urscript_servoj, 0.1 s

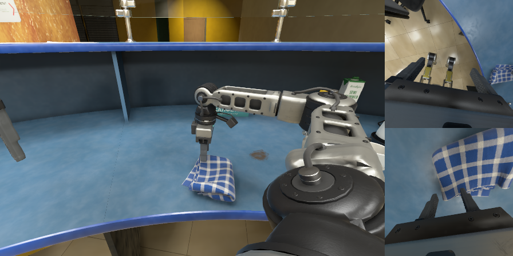R joints 60 92 -60 98 -89 90 -18, 348 -506 52, -1 0 -100, -41 91 0, 54. L joints 125 5 -95 75 -55 98 -109, 402 -32 272, 0 0 -100, 0 -100 0, 110. Torso joints 256. Camera 93 -74 408, 52 -72 -46, -81 -58 0
servoj([1.0439, 1.6043, -1.0546, 1.7191, -1.5574, 1.5638, -0.3066]) # right
rq_move(130) # right
servoj([2.1895, 0.0955, -1.6533, 1.3174, -0.9678, 1.7041, -1.9037]) # left
rq_move(0) # left
set_torso([0.256])

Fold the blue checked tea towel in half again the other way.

servoj([1.0121, 1.6018, -1.0807, 1.7221, -1.5665, 1.5057, -0.3017]) # right
